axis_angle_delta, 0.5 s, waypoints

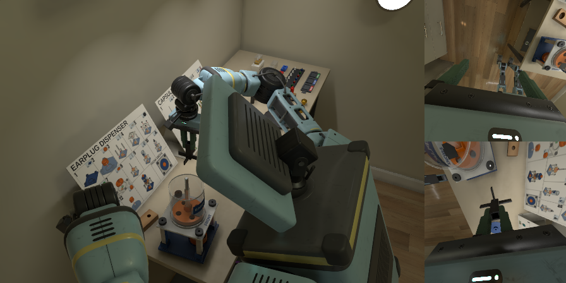R 494 -211 292, -1 0 -100, 100 5 -1, 18. L 398 291 356, 0 -1 -100, 0 -100 1, 110. Base. Camera 41 583 1048, 33 -70 -63, -91 -43 1

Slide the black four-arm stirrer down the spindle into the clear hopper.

right position: -4.3 9.4 7.5; rotation: 0.18 0.06 0.98 2.1; gripper: 0.9
left position: 0.0 0.0 0.0
base: 0.0 0.0 0.0
